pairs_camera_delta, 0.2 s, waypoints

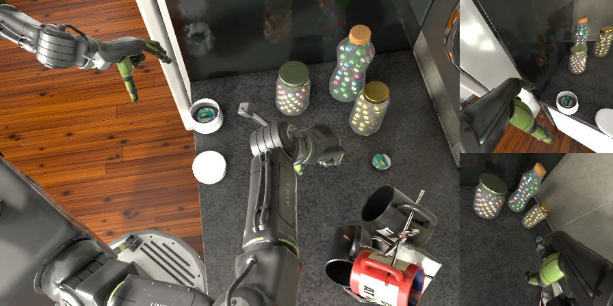R 172 15 869, 13 51 85, 79 -57 22, 33, tips 16 14 125, 16 81 126, 6 44 73, -10 40 65, -21 39 59. L -183 -173 964, 38 53 76, -55 79 -27, 96, tips 15 12 123, 23 -106 124, 6 -106 125, -10 -40 66, -21 -39 60. Camera 942, -9 -44 -90

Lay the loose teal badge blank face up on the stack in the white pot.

R: position x=+44 y=-11 z=+25 rotation rx=-0.1 ry=+3.1 rz=+3.9 grip=+11 thumb thumb_x=+0 thumb_y=-8 thumb_z=+0 index index_x=-1 index_y=+7 index_z=+0 middle middle_x=+0 middle_y=+0 middle_z=+1 ring ring_x=+0 ring_y=+0 ring_z=+1 little little_x=+0 little_y=+0 little_z=+1 | L: position x=+10 y=+15 z=+38 rotation rx=-6.4 ry=+10.6 rz=-7.3 thumb thumb_x=+0 thumb_y=+0 thumb_z=+0 index index_x=+0 index_y=+0 index_z=+0 ring ring_x=+0 ring_y=+0 ring_z=+0 little little_x=+0 little_y=+0 little_z=+0
